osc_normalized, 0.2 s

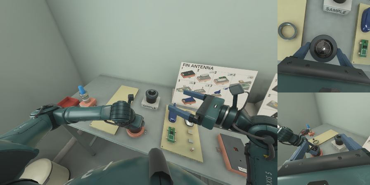R 390 -103 265, 58 79 -19, 81 -59 1, 110. L 383 80 84, 43 -11 -89, -24 -97 0, 87. Base. Camera 113 14 520, 75 12 -65, 16 -99 0

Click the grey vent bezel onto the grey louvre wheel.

[0.000, 0.000, 0.000, 0.000, 0.000, 0.000, -1.00, 0.000, 0.000, -0.031, 0.000, 0.000, 0.000, -0.35, 0.000, 0.000, 0.000]
